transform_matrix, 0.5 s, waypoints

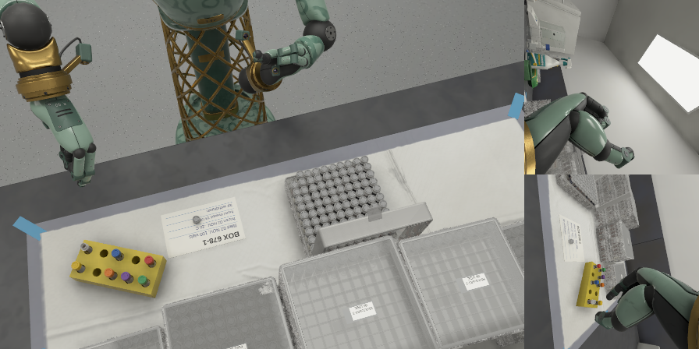R 540 -267 132, 23 -37 -90, 90 44 5, 13, tips 13 21 104, 13 57 105, 5 36 62. L 431 68 156, 42 -37 83, -33 -91 -24, 14, tips 13 -7 104, 17 -32 57, 5 -34 54. Camera 891 -72 705, -43 10 -90, 26 97 -2
right matrix: -0.377 0.896 0.234 0.540 0.817 0.440 -0.372 -0.267 -0.436 0.051 -0.898 0.132; gripper: 0.013; thumb: 0.013 0.021 0.104; index: 0.013 0.057 0.105; middle: 0.005 0.036 0.062
left matrix: -0.844 -0.333 0.419 0.431 0.177 -0.913 -0.369 0.068 0.506 -0.237 0.830 0.156; gripper: 0.014; thumb: 0.013 -0.007 0.104; index: 0.017 -0.032 0.057; middle: 0.005 -0.034 0.054

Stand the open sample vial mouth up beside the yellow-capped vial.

right matrix: -0.377 0.896 0.234 0.540 0.817 0.441 -0.371 -0.266 -0.436 0.051 -0.899 0.133
left matrix: -0.844 -0.333 0.420 0.431 0.177 -0.913 -0.368 0.068 0.506 -0.237 0.829 0.156; thumb: 0.013 -0.006 0.105; index: 0.017 -0.032 0.058
